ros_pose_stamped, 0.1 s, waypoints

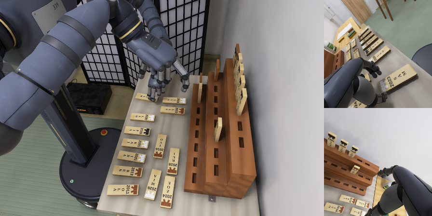R 540 -102 1206, 0 -1 -100, 100 0 0, 96, tips 15 -12 123, 24 105 124, 6 106 125, -10 40 67, -21 39 59. L 378 166 841, -5 -3 -100, -9 100 -2, 44, tips 15 -17 124, 24 -76 126, 7 -76 125, -10 -40 66, -21 -39 60. Base. Camera 708 -489 1585, -27 60 -76, 93 36 -5
right_pose: {position: {x: 0.5398, y: -0.1024, z: 1.2055}, orientation: {x: 0.707, y: 0.707, z: -0.003, w: 0.001}}
right_gripper: {position: 0.0960}
right_thumb: {thumb_x: 0.0150, thumb_y: -0.0123, thumb_z: 0.1230}
right_index: {index_x: 0.0237, index_y: 0.1054, index_z: 0.1243}
right_middle: {middle_x: 0.0061, middle_y: 0.1063, middle_z: 0.1253}
right_ring: {ring_x: -0.0102, ring_y: 0.0403, ring_z: 0.0667}
right_little: {little_x: -0.0211, little_y: 0.0388, little_z: 0.0594}
left_pose: {position: {x: 0.3783, y: 0.1656, z: 0.8414}, orientation: {x: 0.046, y: -0.999, z: 0.011, w: 0.025}}
left_gripper: {position: 0.0439}
left_thumb: {thumb_x: 0.0150, thumb_y: -0.0173, thumb_z: 0.1245}
left_index: {index_x: 0.0238, index_y: -0.0761, index_z: 0.1255}
left_middle: {middle_x: 0.0066, middle_y: -0.0762, middle_z: 0.1252}
left_ring: {ring_x: -0.0099, ring_y: -0.0399, ring_z: 0.0659}
left_little: {little_x: -0.0209, little_y: -0.0392, little_z: 0.0597}
base: {forward: 0.0000, left: 0.0000, turn_left: 0.000}

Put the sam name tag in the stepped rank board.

right_pose: {position: {x: 0.5409, y: -0.1026, z: 1.2053}, orientation: {x: 0.707, y: 0.707, z: 0.000, w: 0.000}}
right_thumb: {thumb_x: 0.0149, thumb_y: -0.0120, thumb_z: 0.1231}
right_index: {index_x: 0.0238, index_y: 0.1054, index_z: 0.1243}
right_middle: {middle_x: 0.0054, middle_y: 0.1063, middle_z: 0.1253}
right_ring: {ring_x: -0.0102, ring_y: 0.0404, ring_z: 0.0662}
right_little: {little_x: -0.0208, little_y: 0.0388, little_z: 0.0594}
left_pose: {position: {x: 0.3785, y: 0.1652, z: 0.8247}, orientation: {x: 0.044, y: -0.999, z: 0.009, w: 0.020}}
left_gripper: {position: 0.0444}
left_thumb: {thumb_x: 0.0151, thumb_y: -0.0174, thumb_z: 0.1245}
left_index: {index_x: 0.0238, index_y: -0.0769, index_z: 0.1256}
left_little: {little_x: -0.0214, little_y: -0.0392, little_z: 0.0590}
base: {forward: 0.0006, left: -0.0001, turn_left: 0.000}
